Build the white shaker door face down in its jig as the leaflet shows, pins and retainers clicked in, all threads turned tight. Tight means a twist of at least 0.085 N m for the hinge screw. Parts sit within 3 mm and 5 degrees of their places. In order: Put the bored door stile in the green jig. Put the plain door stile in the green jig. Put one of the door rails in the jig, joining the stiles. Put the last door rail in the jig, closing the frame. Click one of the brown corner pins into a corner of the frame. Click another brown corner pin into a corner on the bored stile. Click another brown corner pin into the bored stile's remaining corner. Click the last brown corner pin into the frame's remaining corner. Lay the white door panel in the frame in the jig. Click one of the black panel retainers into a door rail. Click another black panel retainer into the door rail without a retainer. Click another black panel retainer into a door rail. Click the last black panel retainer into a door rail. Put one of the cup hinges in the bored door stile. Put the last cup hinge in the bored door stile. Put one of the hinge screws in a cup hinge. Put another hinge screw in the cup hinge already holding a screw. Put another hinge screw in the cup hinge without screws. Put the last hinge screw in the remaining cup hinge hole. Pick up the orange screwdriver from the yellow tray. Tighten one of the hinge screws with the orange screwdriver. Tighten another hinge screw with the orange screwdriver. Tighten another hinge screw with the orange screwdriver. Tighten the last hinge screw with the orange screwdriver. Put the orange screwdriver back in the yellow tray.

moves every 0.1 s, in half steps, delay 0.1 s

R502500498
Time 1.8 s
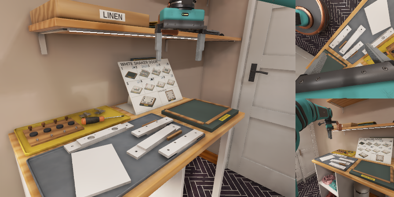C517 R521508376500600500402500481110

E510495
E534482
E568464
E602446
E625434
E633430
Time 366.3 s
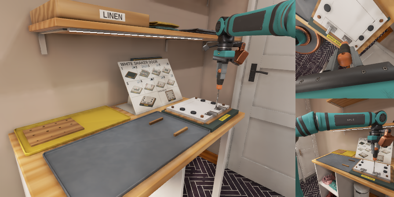C517 R588535458500600500510500600031

R500504498500656500500
R500504500500654500500
R500504500500624500500
R500504500500578500500
hold
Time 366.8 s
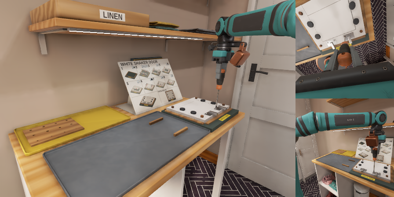C517 R588535459500600500587500549031

hold
hold
hold
R499496497
R499490497500494500500
R499488497500456500500
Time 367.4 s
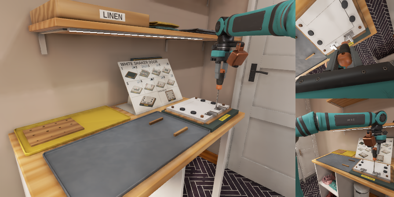C517 R588535459500600500591500540031

R499490497500410500500
R501496498500372500500
R501500498500354500500
R501500496500350500500
R501500497502348499500
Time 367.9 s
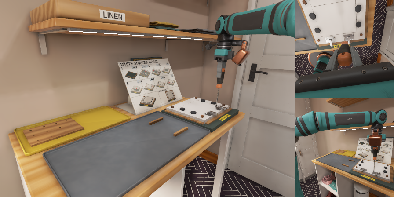C517 R588534459500600500548500588031

R500500496502348499500
R500500498502346500500
R500500496500346500500
R500500498500346500500
R502500496500346500500
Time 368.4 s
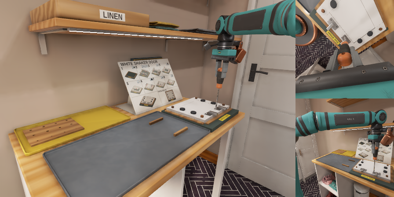C517 R588534458500600500450500586031

R501500498500348500500
R501500499500348500500
R502500499500346500500
R501500497501346502500
R502500498500346502500
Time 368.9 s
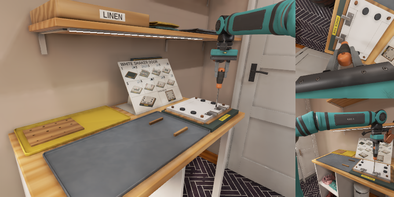C517 R588534459500600500400500501031

R500498498500346502500
R501498498500346500500
R500500500500346500500
R500500500500346500500
R500500500500346500500
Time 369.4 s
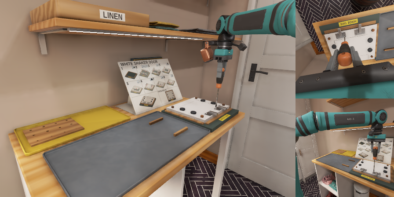C517 R589534459500600500448500415031

R499500498500348500500
R500500498500352500500
R500508498500388500500
R500514498500438500500
R501514498500512500500
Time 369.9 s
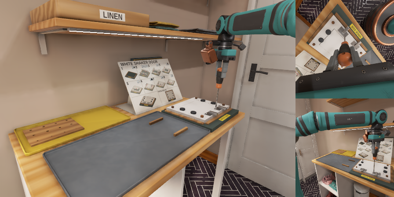C517 R588534459500600500538500407031

R501510498500578500500
R499504497500622500500
R501504498500644500500
R501504496500652500500
R500504496500654500500
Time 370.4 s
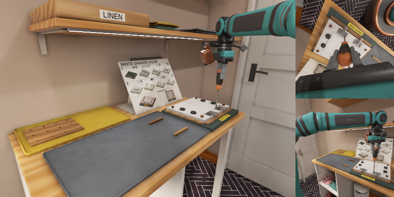C517 R589535459500600500483500401031

R501504496500656500500
R500504496500656500500
R499504496500656500500
R500504497500656500500
R499504497500654500500
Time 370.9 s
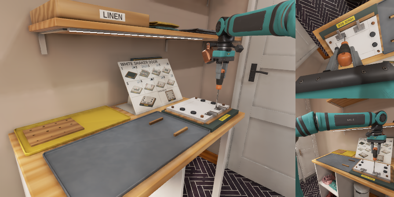C517 R589535458500600500407500464031

R499504498500654500500
R498504498500654500500
R498504498500656500500
R499504498500656500500
R499504498500656500500
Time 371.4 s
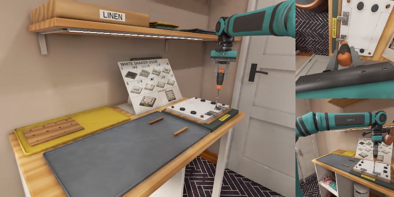C517 R588536458500600500421500561031

R499504499500656500500
R498504499500656500500
R498504499500656500500
R498504498500656500500
R500504498500656500500
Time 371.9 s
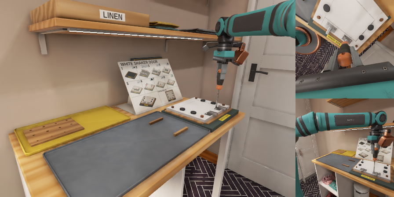C517 R588536458500600500512500599031

R500504498500656500500
R500504500500652500500
R500498500500618500500
R500490500500570500500
R501488498500498500500
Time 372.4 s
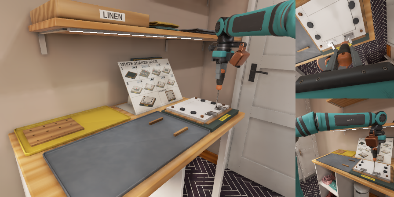C517 R588536459500600500588500548031

R499490497502432501500
R500496496500386500500
R499498497500362500500
R500500497500354500500
R500500497502352499500
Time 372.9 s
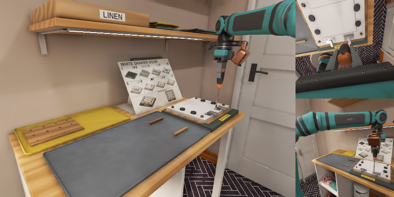C517 R588534459500600500553500585031

R501500497502352499500
R501500496502352499500
R500500498500352500500
R500500498500352500500
R501500498500352500500
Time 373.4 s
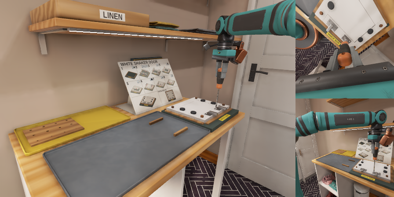C517 R588534458500600500458500591031

R502500497500352500500
R503500497500352500500
R500500497500352500500
R501500497501352502500
R500500498500354502500
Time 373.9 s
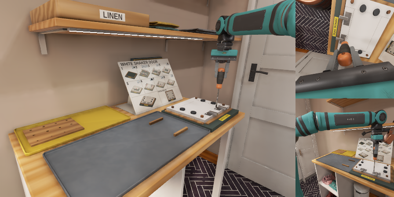C517 R588534458500600500401500514031

R502506498500386502500
R500512498500432500500
R501514498500506500500
R501510498500570500500
R499504497499618502500
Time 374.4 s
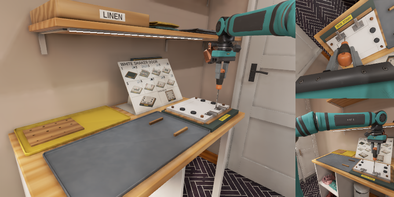C517 R589536458500600500407500463031

R499504497499640502500
R498504498500648500500
R498504498500652500500
R498504499500652500500
R497504499500652500500
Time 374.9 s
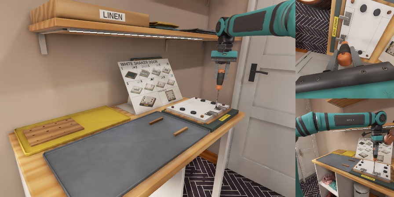C517 R589536458500600500414500551031

R499504498500644500500
R499504499501608501500
hold
hold
hold
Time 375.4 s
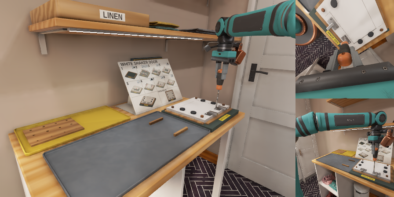C517 R588536458500600500471500596031

R500504500499508502500
hold
hold
R499504498
R499504498502502501500
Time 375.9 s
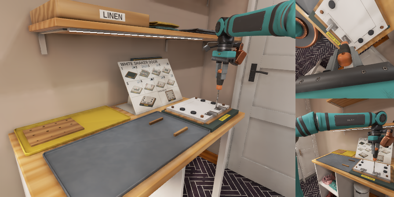C517 R588536458500600500473500596031

R499502498502494501500
R499498498502486501500
R501484498500484500500
R501472498500482500500
R502470501502456501500
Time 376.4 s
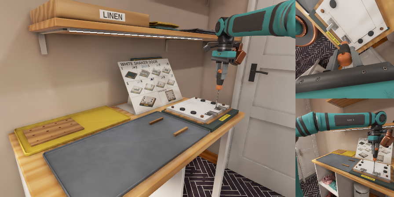C517 R588535458500600500467500595031

R505480504502420501500
R509492506500386500500
R510496508500366500500
R509498507500358500500
R509498508500354500500
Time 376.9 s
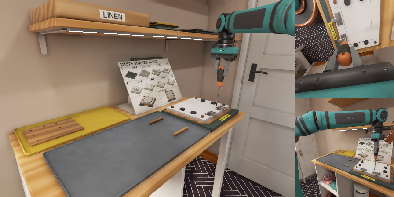C517 R589532460500600500419500559031

R511500507500354500500
R511500507500354500500
R511500508500354500500
R510498509500352500500
R510498509500352500500
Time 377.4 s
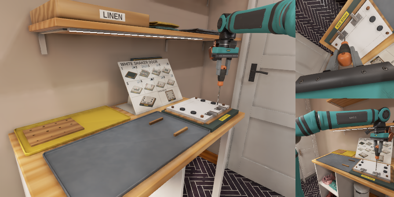C517 R591532462500600500406500466031

R510498507500352500500
R510500507500352500500
R509500508500352500500
R509500508500352500500
R510500509500352500500
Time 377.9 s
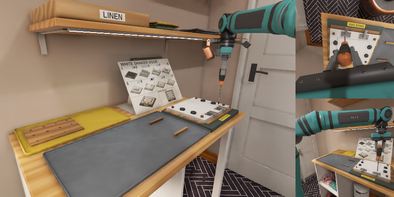C517 R593531463500600500477500403031

R511500509498352500500
R509500509498354500500
R511500507498358499500
R510500507500370500500
R508506503500406500500
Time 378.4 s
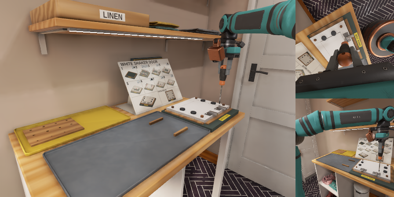C517 R595531465500600499568499427031

R504512502500446500500
R500518500
R499520498502500499500
R499516498502544499500
R501508497502590499500
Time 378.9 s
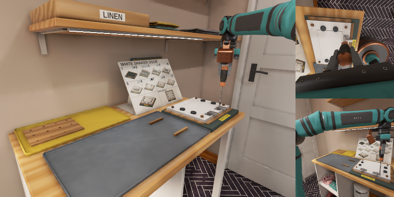C517 R596534466500600500587500451031

R502506499500628500500
R502506499500646500500
R503504497500652500500
R502504497500654500500
R501504496500656500500
